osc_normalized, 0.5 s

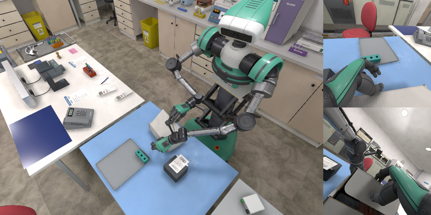R 508 4 146, 68 0 -73, 73 -1 68, 36, tips 15 21 125, 24 71 126, 6 72 125, -10 41 65, -22 39 59. L 657 19 63, -1 -66 -75, -98 -14 13, 24, tips 15 -28 125, 24 -66 125, 6 -66 125, -10 -40 66, -21 -39 60. Base. Camera 949 535 1070, -36 -55 -75, -82 57 -2

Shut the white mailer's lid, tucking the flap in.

[0.027, -0.011, -0.020, 0.000, 0.000, 0.000, 0.25, -0.002, 0.006, 0.000, 0.000, 0.000, 0.000, 0.000, 0.000, 0.000, 0.000, 0.000, 0.000, 0.000, 0.000, 0.000, 0.000, 0.000, 0.000, 0.000, 0.000, 0.000, 0.47, 0.000, 0.000, 0.000, 0.000, 0.000, 0.000, 0.000, 0.000, 0.000, 0.000, 0.000, 0.000, 0.000, 0.000, 0.000, 0.000, 0.000, 0.000]
